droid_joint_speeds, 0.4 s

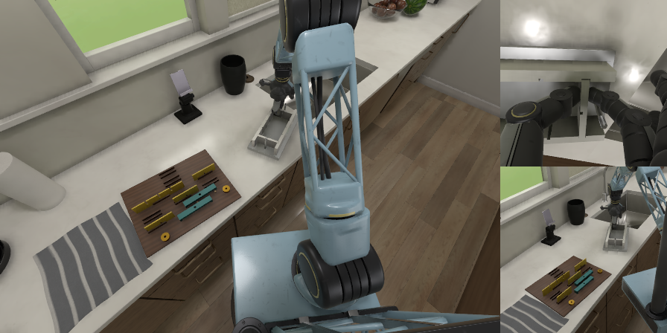R joints -9 40 -14 94 8 42 24, 796 -34 980, 8 -6 -99, 85 -52 10, 3, tips 0 -14 175, 30 95 176, 0 12 177, -30 108 171. Torso joints 537. Camera 10 196 1676, 55 -6 -83, -11 -99 0

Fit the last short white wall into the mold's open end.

[0.00, 0.00, 0.00, 0.00, 0.00, 0.00, 0.00, 1.00, 0.000, 0.000, 0.000, 0.000, 0.000, 0.000, 0.000, 0.000, 0.000, 0.000, 0.000, 0.000, 0.000]
